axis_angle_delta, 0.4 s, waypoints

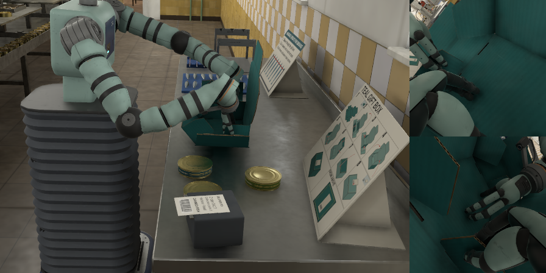R 512 -249 53, 26 -1 -96, 5 100 0, 0, tips 12 34 104, 17 44 105, 3 45 104. L 504 -117 14, 1 -2 -100, 4 100 -2, 76, tips 12 5 104, 18 -83 105, 3 -84 106. Base. Camera 380 -1629 610, 3 92 -39, 100 -2 3

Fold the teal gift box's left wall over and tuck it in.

right position: -0.5 -0.1 -1.7; rotation: 0.04 1.00 0.08 0.5; thumb: 0.2 1.3 -0.5; index: 0.0 -0.8 -0.3; middle: 0.0 -0.4 -0.1
left position: 0.0 0.0 0.7; rotation: 0.92 0.22 0.31 1.5; gripper: 8.0; thumb: 0.3 0.5 -0.1; index: 0.0 -0.4 -0.1; middle: 0.1 -0.8 0.0
base: 0.0 0.0 0.0
